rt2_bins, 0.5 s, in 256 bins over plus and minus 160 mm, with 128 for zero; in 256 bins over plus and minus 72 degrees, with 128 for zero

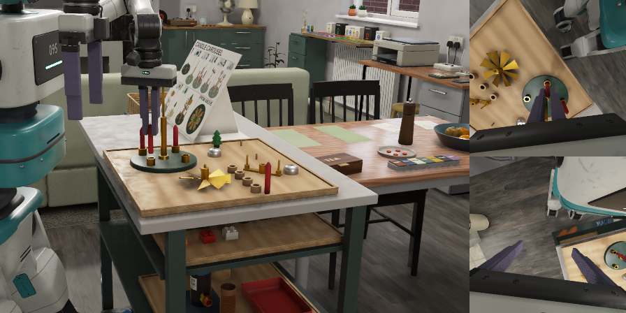R 260 -160 1124, 0 0 -100, 0 100 0, 128. L 310 220 980, 0 5 -100, -99 11 0, 12. Camera 568 -1217 1357, -3 96 -29, 100 4 3

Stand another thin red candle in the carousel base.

0 128 128 128 128 128 128 0 128 127 119 128 128 128 255
